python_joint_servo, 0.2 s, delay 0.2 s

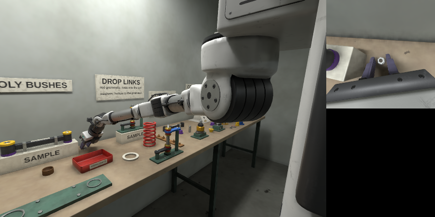R joints 30 80 -103 53 -99 35 13, 1031 -2 759, 62 18 -77, 27 -96 -1, 30. Torso joints 621. Base. Camera 137 324 1119, 66 -73 -15, -74 -67 2
arm.servo_j([0.527, 1.395, -1.790, 0.918, -1.727, 0.603, 0.234])
arm.gripper.move(0.030)
torso.move(0.621)
base.move(0.000, 0.000, 0.000)

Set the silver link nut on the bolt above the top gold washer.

arm.gripper.move(0.000)
